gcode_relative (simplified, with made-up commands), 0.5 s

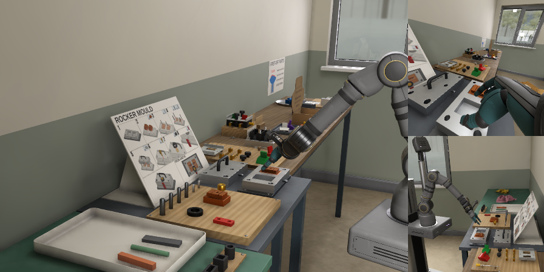R 523 32 74, 63 12 -77, 27 -96 7, 30, tips 13 10 105, 13 69 105, 6 37 62. Base. Camera -260 1368 557, 60 -76 -25, -78 -62 2

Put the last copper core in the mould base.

G91 G1 X-0.4 Y120.7 Z-0.8 A0.6 B0.8 C-2.2 S30.1
